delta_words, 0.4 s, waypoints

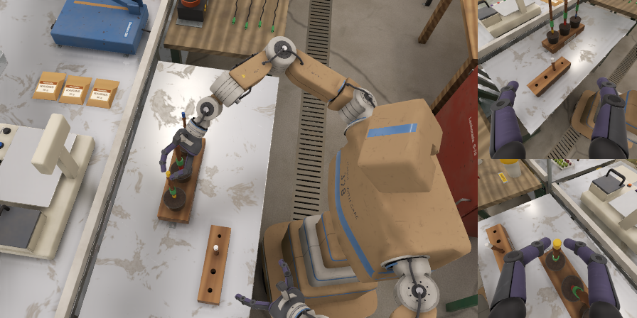R -169 1104 535, -52 64 -56, -73 0 68, 20, tips 0 -19 146, 0 18 147. L 102 1103 217, -48 61 62, 79 0 61, 126, tips 0 75 146, 0 -74 147. Base. Camera 1387, 3 88 47, 100 -4 0

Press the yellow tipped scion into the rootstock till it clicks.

R right 1 up 21 close 1t500500500i500499500 L right 0 B500500500
